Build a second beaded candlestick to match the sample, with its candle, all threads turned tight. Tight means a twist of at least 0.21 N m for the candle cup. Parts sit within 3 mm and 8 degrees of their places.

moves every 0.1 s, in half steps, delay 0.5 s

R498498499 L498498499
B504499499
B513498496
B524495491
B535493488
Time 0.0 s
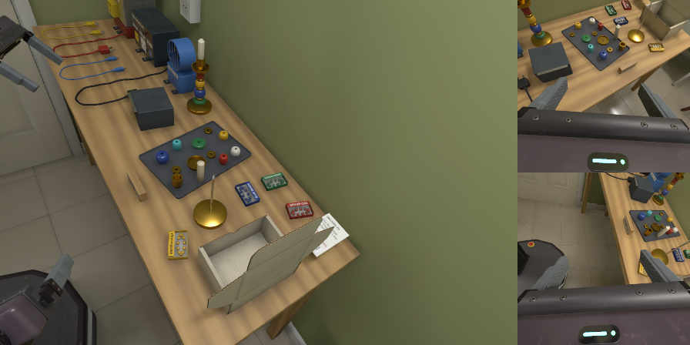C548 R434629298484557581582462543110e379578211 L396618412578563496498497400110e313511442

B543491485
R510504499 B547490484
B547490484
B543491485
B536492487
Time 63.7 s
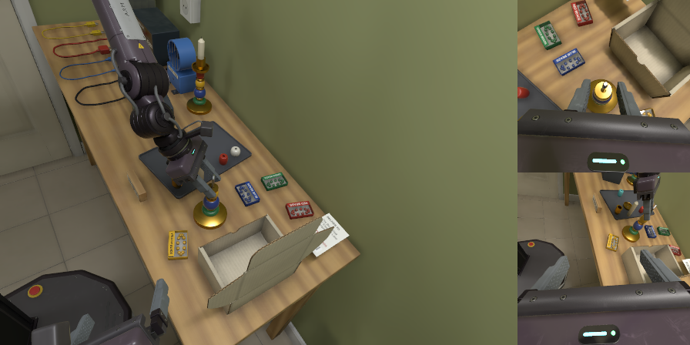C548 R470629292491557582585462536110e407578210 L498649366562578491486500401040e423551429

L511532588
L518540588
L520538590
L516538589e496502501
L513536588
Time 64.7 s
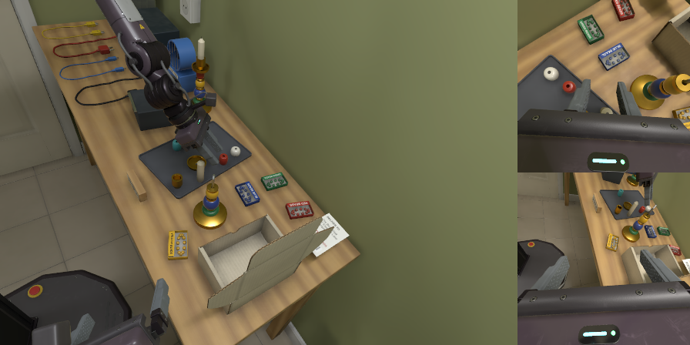C548 R470629292491557582585462536110e407578210 L498655399562578492487500401040e412546439

hold
hold
hold
hold
L498508501
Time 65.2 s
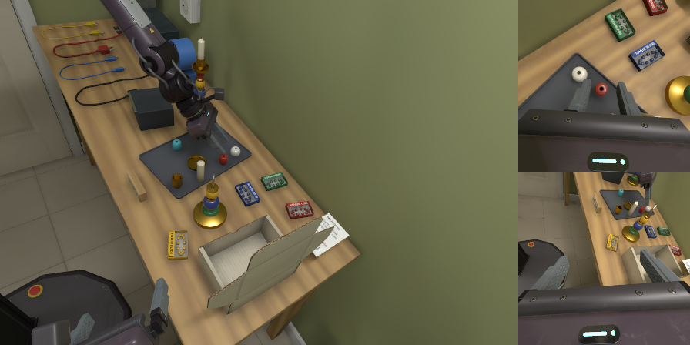C548 R470629292491557582585462536110e407578210 L501661414562578492488500401040e412549438

L498520501
L498536499
L498546499
L498546499
L498538501
L498526501
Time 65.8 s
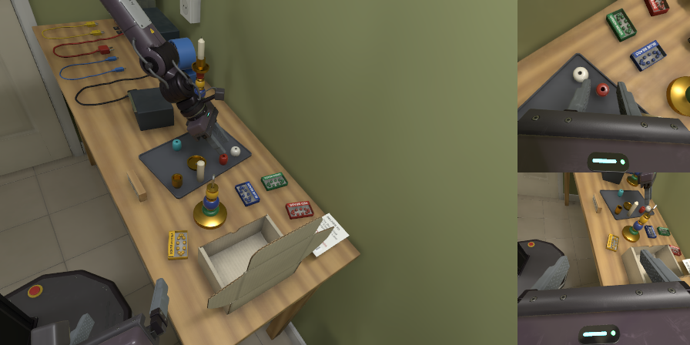C548 R470629292491557582585462536110e407578210 L502662415562578492488500401040e412550437

L498516501
hold
hold
L498498501
hold
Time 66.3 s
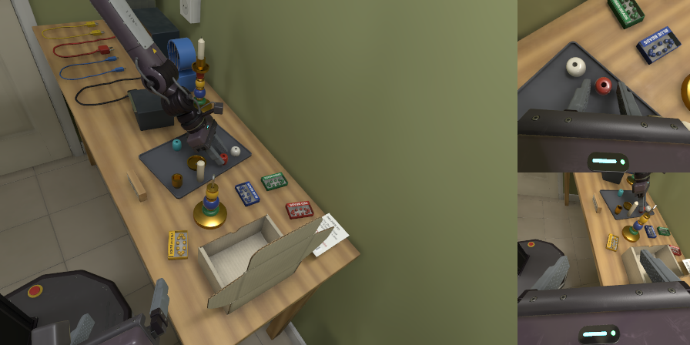C548 R470629292491557582585462536110e407578210 L502674414562578492488500401040e415558432

L498498501500500500482
hold
hold
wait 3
L498496499
L498484499500500500495
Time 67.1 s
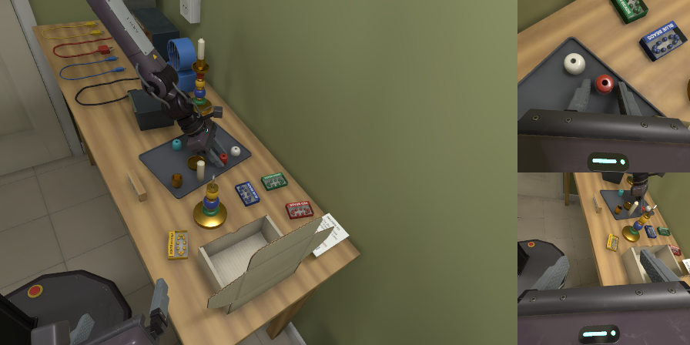C548 R470629292491557582585462536110e407578210 L502676415562578492488500401040e416559431

L498468499
L495446491
L495428481e489452528
L489424458500498500500e488454526
L483432436e489462520
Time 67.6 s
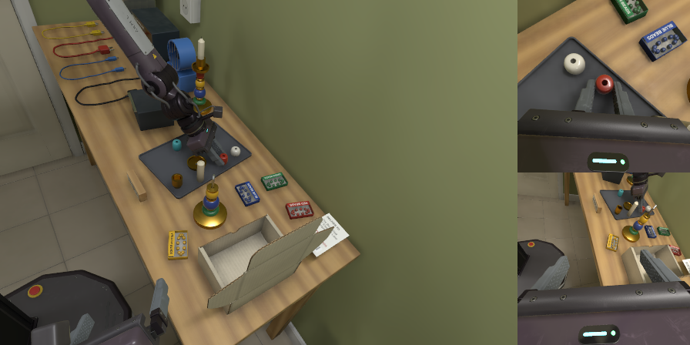C548 R470629292491557582585462536110e407578210 L501675414561578492488500401027e416559431

L480436425500498500500e495474512
L482436424500498500500e498478507
L481438422500498500500e503482503
L482438424500496500500e505484503
L480438425e512488497
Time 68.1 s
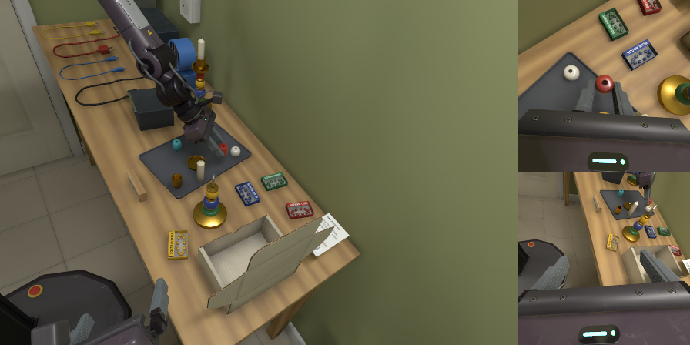C548 R470629292491557582585462536110e407578210 L500659408562578493489500401027e412549438

L480438425500498500500e515488496
L480448425500498500500e525494487
L482460426
L484476442500498500500
L488490462
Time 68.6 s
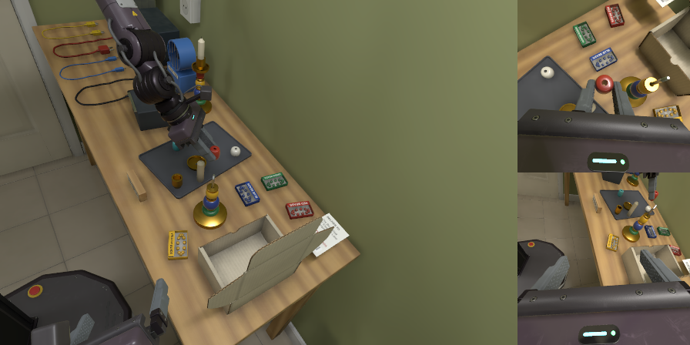C548 R470629292491557582585462536110e407578210 L495642387562579495491500400027e411543440

L493496483
hold
hold
hold
hold
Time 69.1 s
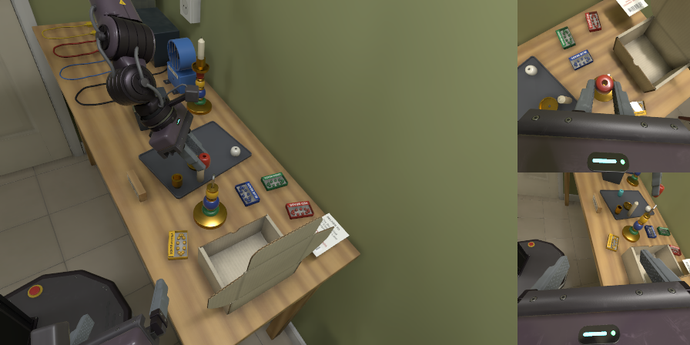C548 R470629292491557582585462536110e407578210 L490631368562578496493500400027e417542437

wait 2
L515502500
L529504498
L529504498
L523502500
L510506499499500498500
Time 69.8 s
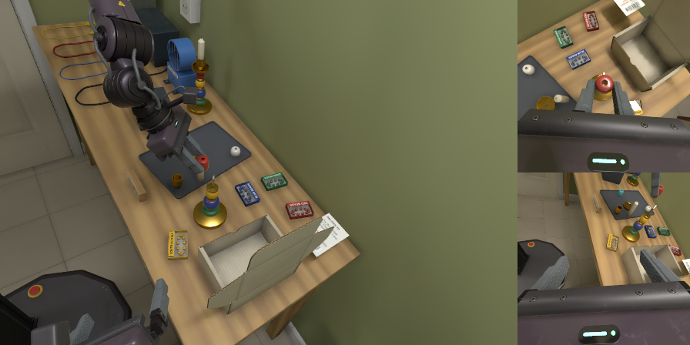C548 R470629292491557582585462536110e407578210 L490631367562579496493500400027e418542436

L500510500
L496514501
L496516501
L498518501
L498520501
